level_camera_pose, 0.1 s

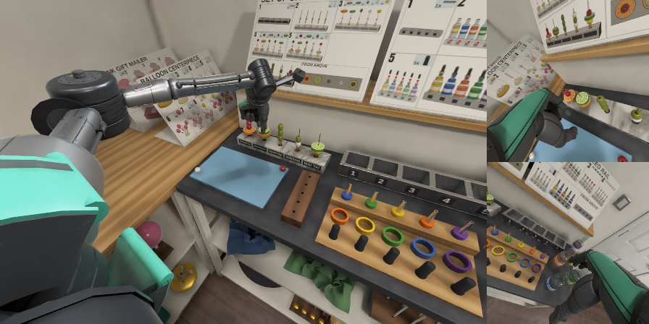R 384 234 88, 0 100 0, 65 0 76, 96, tips 15 -12 123, 21 106 124, 4 106 125, -13 107 122, -28 104 102. L 24 366 590, 7 100 3, 30 1 -96, 12, tips 15 -28 124, 15 -67 126, 7 -43 74, -10 -40 66, -21 -39 60. Base. Head 41 35. Camera 516, -6 66 75, 100 9 0
R596559272500600500565500576096t500500500i500500500m500500500r500500500l500500500 L506592397507600503530501404012t500500500i500500500m500500500r500500500l500500500 B500500500 E500500

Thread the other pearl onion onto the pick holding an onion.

L494596394507600502530500404012l500500499
